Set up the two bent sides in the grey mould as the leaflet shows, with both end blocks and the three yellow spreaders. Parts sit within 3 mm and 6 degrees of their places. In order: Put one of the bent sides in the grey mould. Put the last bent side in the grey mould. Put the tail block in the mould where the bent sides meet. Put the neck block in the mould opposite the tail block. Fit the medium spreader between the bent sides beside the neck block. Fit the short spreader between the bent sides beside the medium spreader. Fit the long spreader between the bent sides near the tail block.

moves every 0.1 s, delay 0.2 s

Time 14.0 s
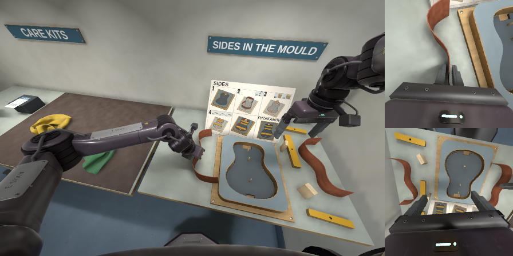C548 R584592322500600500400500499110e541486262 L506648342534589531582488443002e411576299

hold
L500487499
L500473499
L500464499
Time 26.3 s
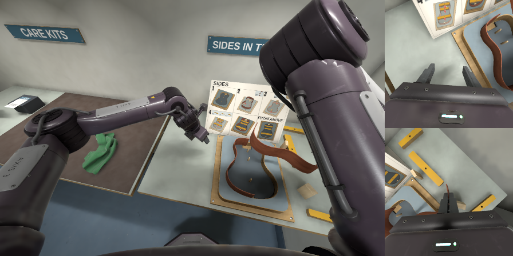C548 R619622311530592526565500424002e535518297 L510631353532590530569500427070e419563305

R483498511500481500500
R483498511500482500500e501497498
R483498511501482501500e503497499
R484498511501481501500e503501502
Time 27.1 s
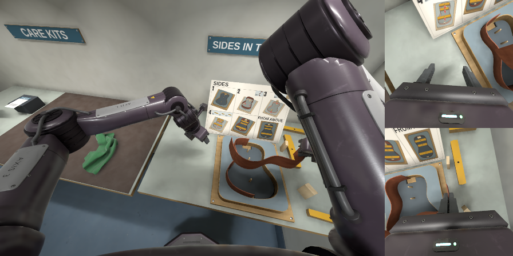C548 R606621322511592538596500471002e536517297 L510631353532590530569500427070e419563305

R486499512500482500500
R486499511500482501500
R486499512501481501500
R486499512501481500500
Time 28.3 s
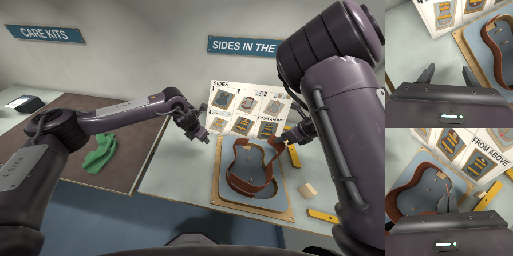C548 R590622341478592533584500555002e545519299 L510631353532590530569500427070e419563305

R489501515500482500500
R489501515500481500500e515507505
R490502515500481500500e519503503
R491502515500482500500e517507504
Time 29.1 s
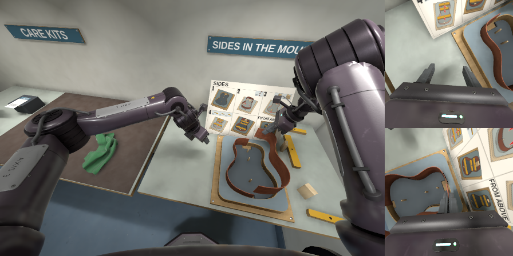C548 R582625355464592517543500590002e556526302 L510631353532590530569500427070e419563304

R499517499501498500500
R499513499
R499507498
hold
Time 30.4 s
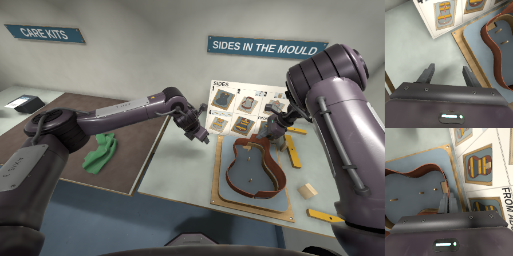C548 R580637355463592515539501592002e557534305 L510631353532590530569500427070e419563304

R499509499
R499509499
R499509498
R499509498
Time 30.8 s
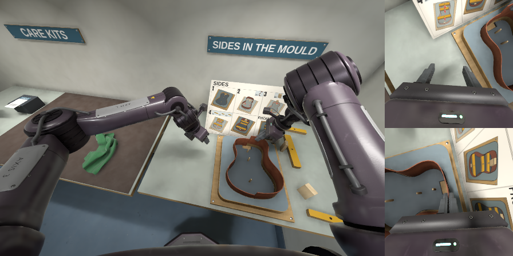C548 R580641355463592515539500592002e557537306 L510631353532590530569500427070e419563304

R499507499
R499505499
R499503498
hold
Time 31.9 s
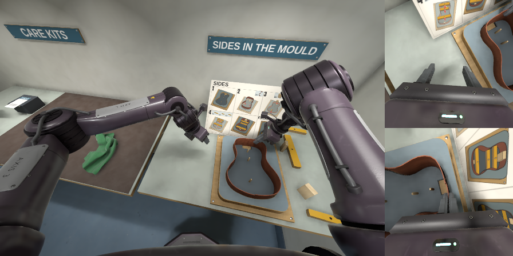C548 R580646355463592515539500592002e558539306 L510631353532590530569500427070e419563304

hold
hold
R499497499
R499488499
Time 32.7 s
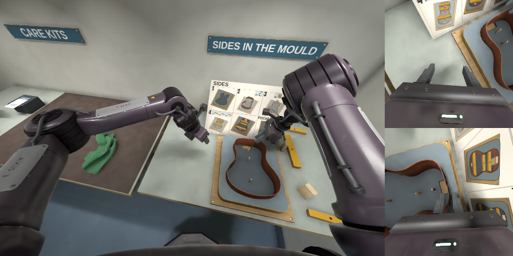C548 R580639356463592515539500592017e557535306 L510631353532590530569500427070e419563304

R497489509500501500500
R498494504
hold
hold
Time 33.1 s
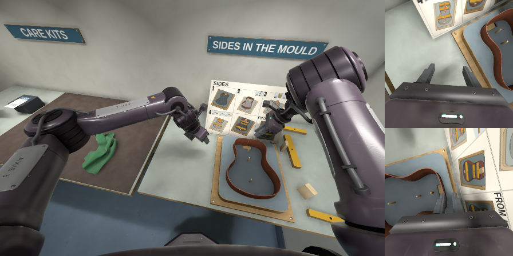C548 R579634360463592515539501592017e557533305 L510631353532590530569500427070e419563304

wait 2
L499499499
R499495499e503496500 L499495499e502494501
R499488499e503489500 L499488499e502487501
R499480499e503483500 L499481498e502481501
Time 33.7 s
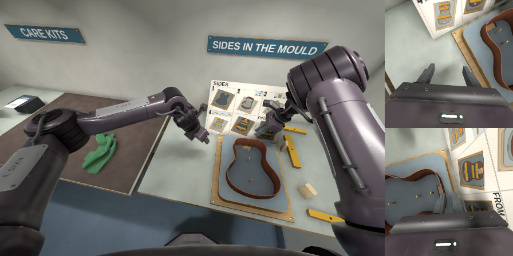C548 R579634360463592515539501592017e557533305 L510631353532590530569500427070e419563304

R499475498e502480500 L499476498e502478501
R499471498e501477499 L499471499e502476501
R498475498e501480500 L499475499e502478501
R498479499e502483501 L499480499e502480501
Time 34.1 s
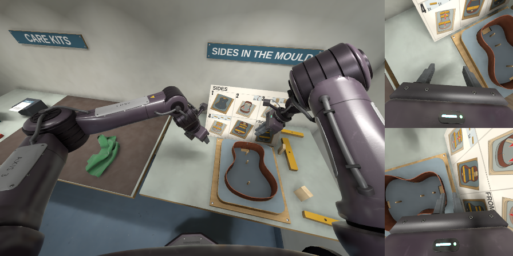C548 R579632360463592515540500592017e557532304 L510630353532590530569500427070e419562305

R499480499e502483501 L499480499e502480501
R499478499e502481501 L499478499e502480501
R499477498e502481501 L499477498e502479500
R499478498e502481501 L499478498e502479500
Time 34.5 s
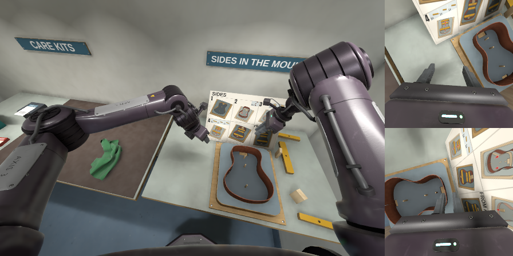C548 R579632360463592515539501592017e557532304 L510630353532590530569500427070e419562304

R499484498e503485502 L498484499e502481500
R499491499e503492501 L498492499
hold
R499499499 L499499499
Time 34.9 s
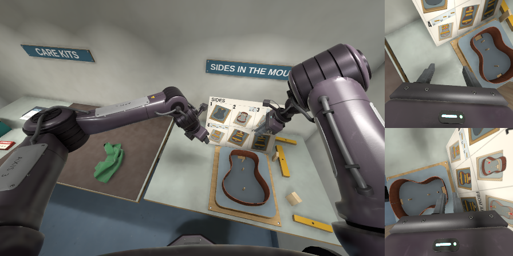C548 R579634360463592515539500592017e558533305 L510632353532590530569500427070e419563305

hold
hold
hold
B502504504
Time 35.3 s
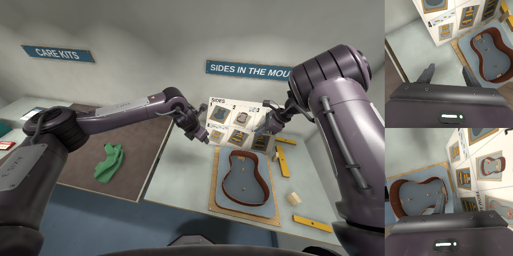C548 R579634360463592515539501592017e558533305 L510631353532590530569500427070e419563304

B507515515
B512529529
B517542541
B520550549
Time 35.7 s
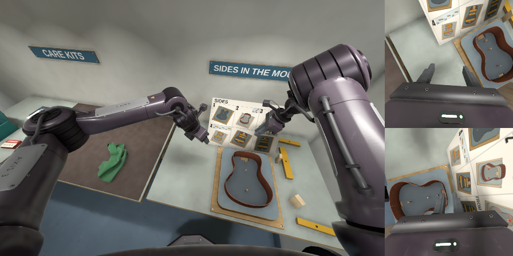C548 R577634361462591515539501592017e553533306 L508631354531590531569501427070e415563306

B522553551
B520549548
B517541540
B512529529
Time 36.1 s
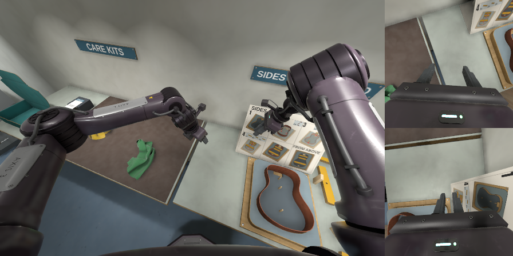C548 R580633360464592515539501592017e559532303 L510632353532590530569499428070e421563303

B506514515
hold
hold
hold
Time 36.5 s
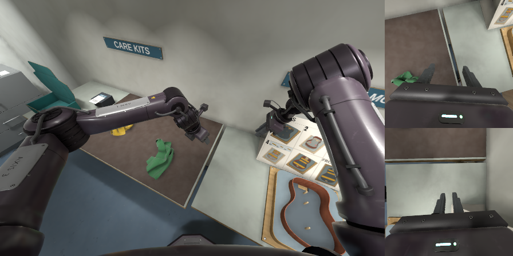C548 R581633359464592515539500592017e560533304 L511631352532590530569500427070e422562304

hold
hold
hold
hold
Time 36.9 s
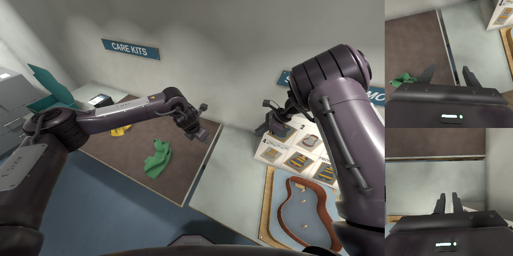C548 R579634360463592515539501592017e557533305 L509631353531590530569500427070e418563304

hold
hold
R502499498500501500500
R507499495500505500500
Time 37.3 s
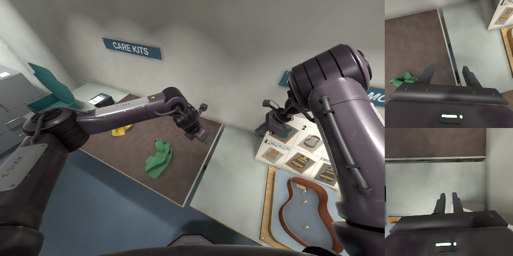C548 R579634360463592515539501592017e558533305 L510631353532590530569500427070e419563304

R514499490500509500539
R520500487500514500500
R525501485500517500500
R527501485500518500500
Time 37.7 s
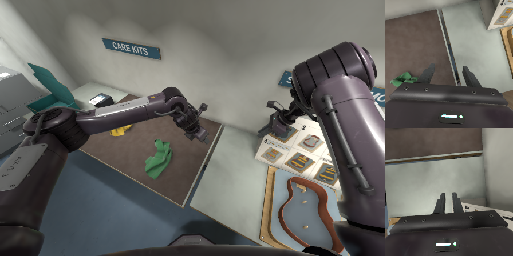C548 R585634357465592520551501586017e559531304 L510631353532590530569500427070e419563304

R526501485500519500500
R525502486500519499500
R523502486500518499500
R523502487500518500500
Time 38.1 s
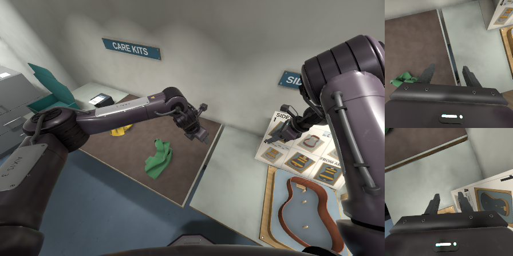C548 R597635351473592529573501568056e561529303 L510631353532590530569500427070e419563304

R523502487500519500500
R522503487500519499500e508496497
R522503487500518499500
R522502487500518500500
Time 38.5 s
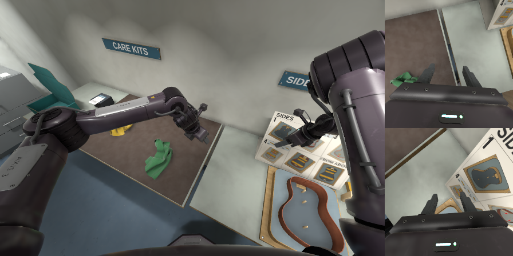C548 R607637345482592535590501544056e564527302 L510631353532590530569500427070e419563304

R521502488500518500500
R521503488500519500500
R521503487500519499500
R521503487500518499500
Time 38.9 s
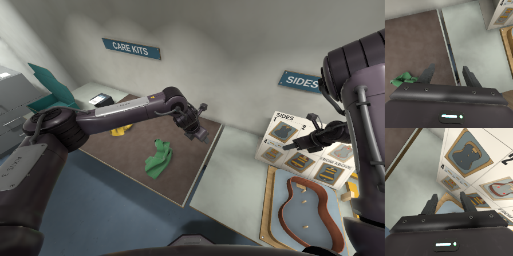C548 R617638340492592539598501518056e567525301 L510631353532590530569500427070e419562304

R520503487500518500500
R520504487500519500500
R520504488500519499500
R520503488500518499500
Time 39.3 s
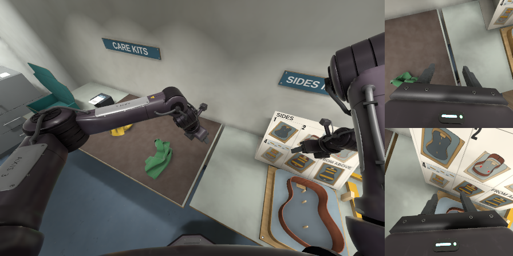C548 R627640334503592539599501489056e570525300 L510631353532590530569500427070e419563304

R520503487500518500500e509500498
R520504487500519500500e509500498
R519504488500519500500
R519504487500518499500
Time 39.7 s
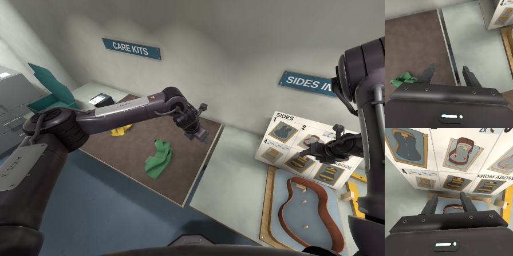C548 R636643329514592536592501462056e573525299 L510631353532590530569500427070e419563304

R519504487500518499500
R519504487500519500500
R519504487500519500500
R518504487500518500500
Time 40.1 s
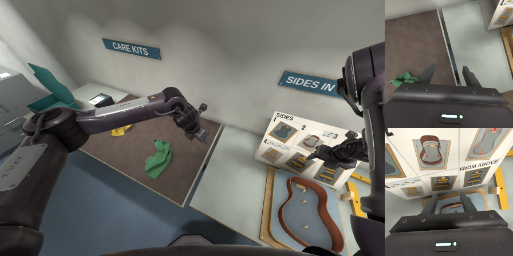C548 R644645324524592531578501437056e576526299 L510631353532590530569500427070e419563304

R518504487500518499500
R518504487500519499500
R518504487500519500500
R518504487500518500500e513506497
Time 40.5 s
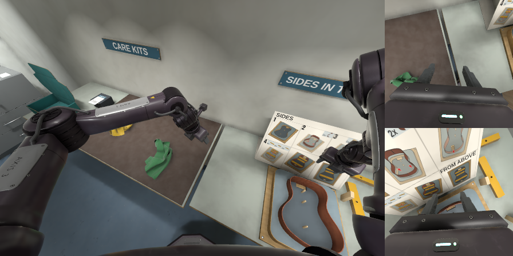C548 R653647318532592523557500418056e579528298 L510631353532590530569500427070e419563305

R517505487500518500500e512506497
R517504487500519500500e512507497
R517504487500519499500
R516505487500518499500e506514502
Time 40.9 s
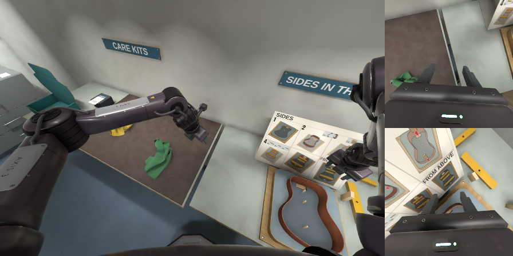C548 R661650313537592513531500405056e584530296 L509631353532590530569500427070e419563305

R516505487500518500500e505516503
R516505487500518500500e508516501
R516505488500518500500e507519502
R516506487500519500500e505522503
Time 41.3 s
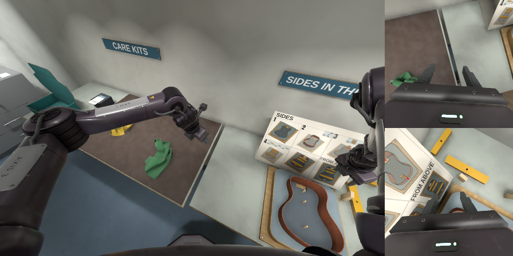C548 R668653307539592502504500400056e587535296 L509631353532590530569500427070e419563304

R515506487500519500500e507521501
R515506488500518500500e509521499
R515506488500518500500e512519496
R514507487500519500500e514519494
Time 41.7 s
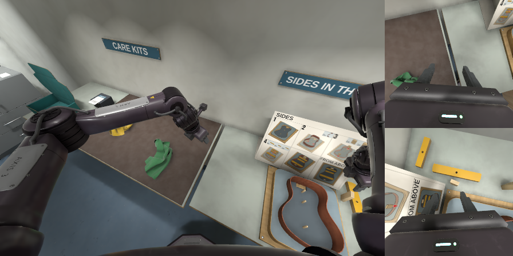C548 R675656302538592490475500403056e590543297 L509631353532590530569500427070e419563304

R514508488500518500500e515520493
R513508489500517500500e516521491
R511509489500516500500e516521490
R508509491500514499500e513521492
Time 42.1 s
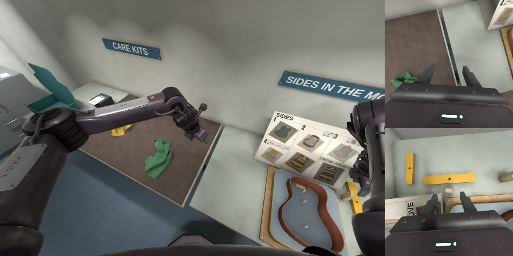C548 R682660297533592480450500414056e596551293 L509631353532590530569500427070e418563304

R506509494500511499500e510520491
R502511497501506500500e507521493
R499511498e505519496
R499506498500500500500
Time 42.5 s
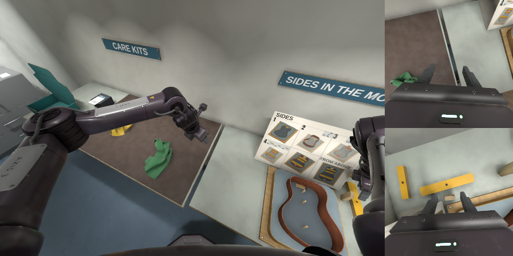C548 R685665295530592475436500423056e600559290 L509631353532590530569500427070e418563305

hold
R498499499
hold
hold
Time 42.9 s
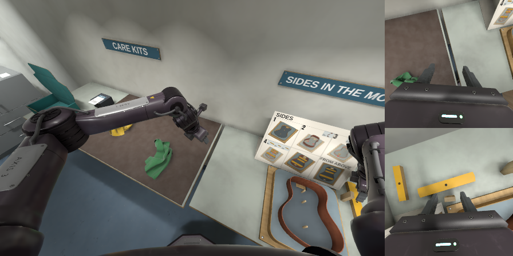C548 R685667295530592475436500423056e601561289 L509631353532590530569500427070e418563304

hold
hold
R498499499
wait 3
R500504497500498500500
R501510496500497500500e501517495
R500513496e500522494
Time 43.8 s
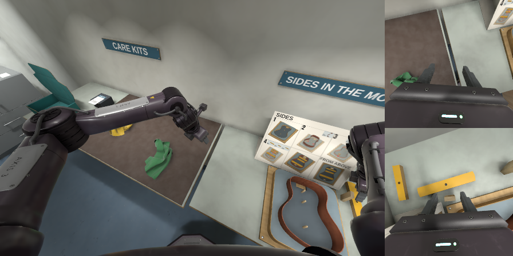C548 R685667295530592475436500423056e601562289 L509631353532590530569500427070e418563304

R499513498e503520493
R499510499e503515493
R498506498e501511494
R498502498
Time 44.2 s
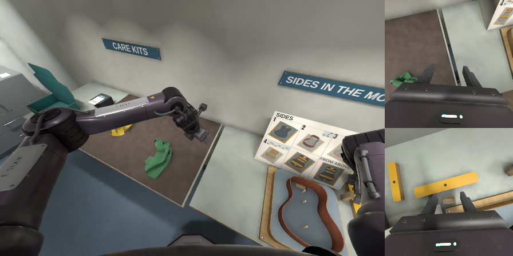C548 R685674294530592475438500422056e601570287 L509631353532590530569500427070e418563305

hold
hold
R498498499500500499460
R498498499500500499460
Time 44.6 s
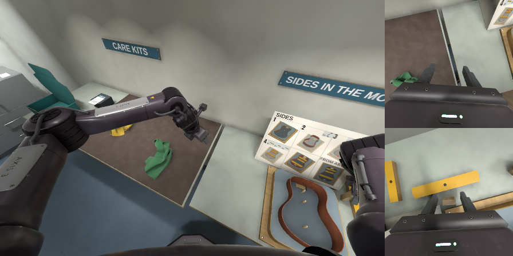C548 R685675294530592475438500422056e601571287 L509631353532590530569500427070e418563305

R498498499500500500460
hold
hold
R499499498501500500460
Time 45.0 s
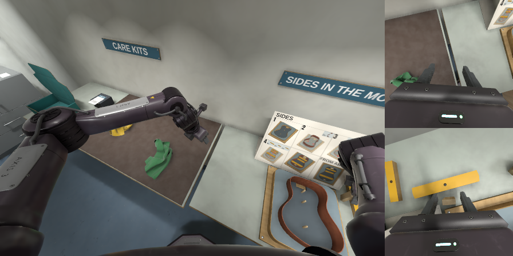C548 R685675294531592475438500422053e601571287 L509631353532590530569500427070e418563304

R499499499501500500468
hold
hold
hold
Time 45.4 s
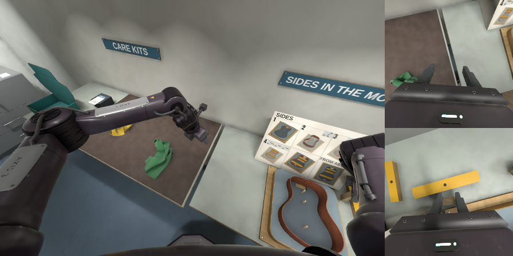C548 R686675294531592476438500422031e601571287 L509631353532590530569500427070e418563305

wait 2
R498486498
R498473498
R498463499
R497460499499499500500
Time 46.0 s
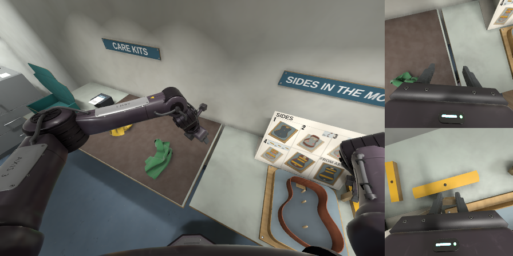C548 R685671294531592476438500422031e599567290 L509631353532590530569500427070e418563305

R494465497499496500500
R491474494500493500500
R484483491500489500500
R478488487500484500500
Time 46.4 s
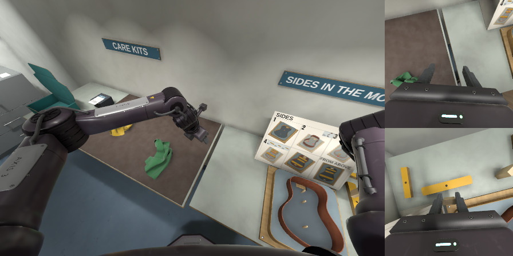C548 R684656294532592477441500419031e593556296 L509631353532590530569500427070e418563305

R474490486500482500500
R473492485500482500500
R473494485499483500500
R473495485499483500500
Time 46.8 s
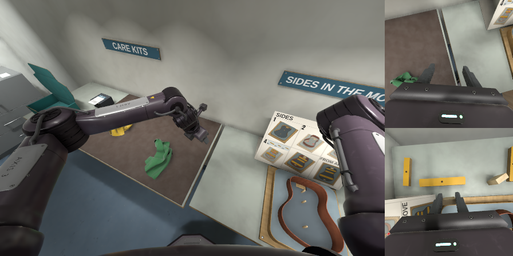C548 R675651289536592486462500407031e580554303 L509631353532590530569500427070e418563304

R473496486500482500500
R472497486500482500500
R472496485500482500500
R472496485500482500500
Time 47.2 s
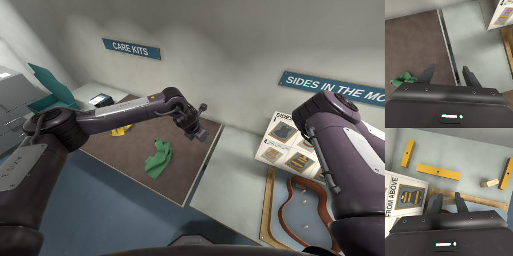C548 R663650283539592495489500401031e569555306 L510631353532590530569500427070e419563305

R472498485500482501500
R472498485500482501500
R472498486500482500500
R472498486500482500500
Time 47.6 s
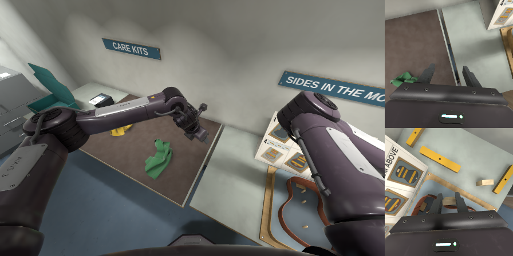C548 R651649278539592506516500401031e563557307 L510631353532590530569500427070e419563305

R471499486500482501500
R471499485500482501500
R472499485500482500500
R472499485500482500500
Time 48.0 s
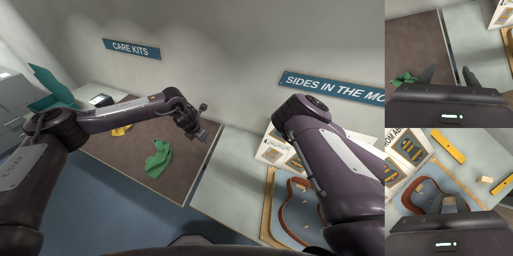C548 R638648272535592516542500409031e562559308 L510631353532590530569500427070e419563305

R471500485500482500500e517492497
R471500484500482501500e530480496
R471500485500482501500e535477493
R471501485500481500500e536478488
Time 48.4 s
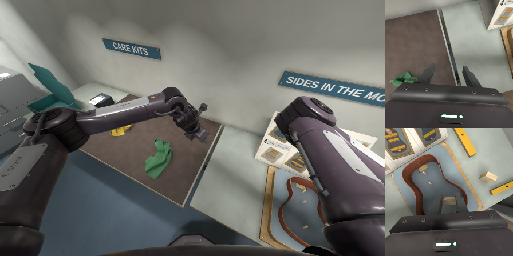C548 R626648266530592525565499424031e571556306 L510631353532590530569500427070e419563305

R473502486500483500500e536482486
R476503487500485500500e533488485
R480504489500487500500e528490485
R485505491500489500500e525491485
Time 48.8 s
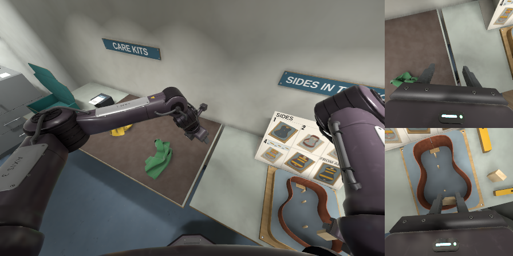C548 R614649261523592532582500443031e587548299 L510631353532590530569500427070e419563305

R491508495e515493490
R496509497e508495494
R498506499e502496498
Re497498502
